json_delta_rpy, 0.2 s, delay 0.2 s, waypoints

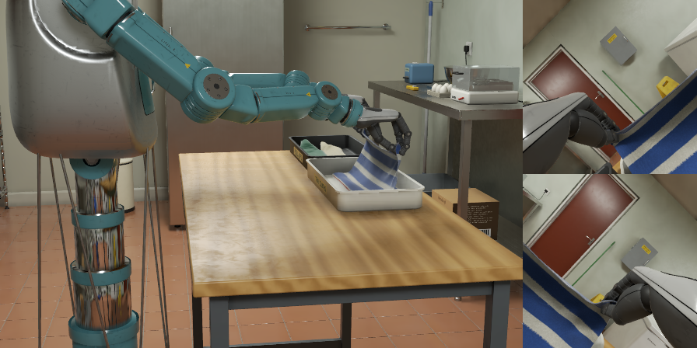R 701 -137 128, 48 3 -88, 88 3 48, 0, tips 15 44 123, 20 53 126, 4 50 124. L 699 146 129, 48 -2 -88, -88 3 -48, 0, tips 13 -42 125, 21 -51 126, 5 -52 125. Base. Camera 182 -1776 437, 12 97 -21, 99 -12 -1

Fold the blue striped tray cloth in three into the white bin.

{"right": {"position": {"x": 14.7, "y": -0.4, "z": -13.3}, "rotation": {"roll": -0.1, "pitch": 0.0, "yaw": 0.0}, "thumb": {"thumb_x": 3.5, "thumb_y": 20.8, "thumb_z": -10.1}, "index": {"index_x": -0.8, "index_y": -19.3, "index_z": -8.6}, "middle": {"middle_x": 0.2, "middle_y": -6.3, "middle_z": -2.8}}, "left": {"position": {"x": 14.0, "y": 0.5, "z": -13.2}, "rotation": {"roll": 0.1, "pitch": 0.6, "yaw": 0.5}, "thumb": {"thumb_x": 6.1, "thumb_y": -29.9, "thumb_z": -14.1}, "index": {"index_x": -2.1, "index_y": 20.9, "index_z": -9.3}, "middle": {"middle_x": 0.2, "middle_y": 8.6, "middle_z": -4.6}}, "base": {"forward": -0.1, "left": -0.1, "turn_left": 0.0}}
